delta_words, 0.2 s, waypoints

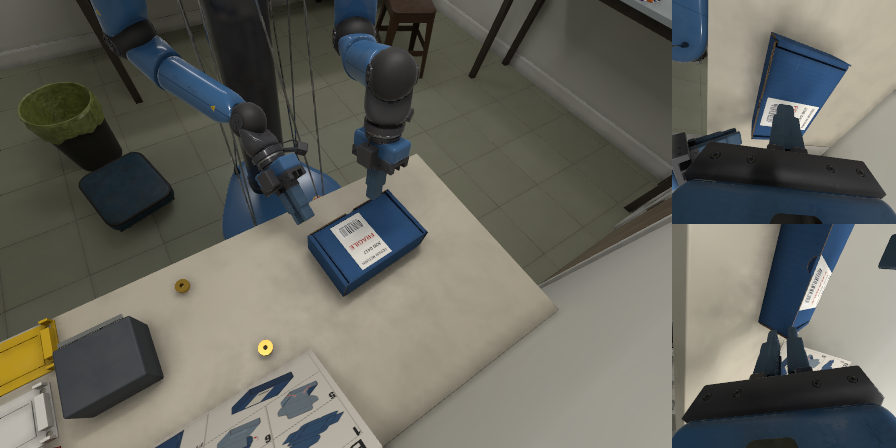R -31 579 350, 53 48 -70, 63 -77 -5, 14. L 110 515 375, 3 96 -28, 67 -22 -70, 0. Base. Camera 1453, 6 87 50, 100 -6 0

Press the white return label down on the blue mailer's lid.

R left 42 up 20 near 28 tipaway 1 ccw 5 tipleft 9 open 54 L right 40 up 24 away 32 tipnear 11 ccw 9 open 58 B500500500
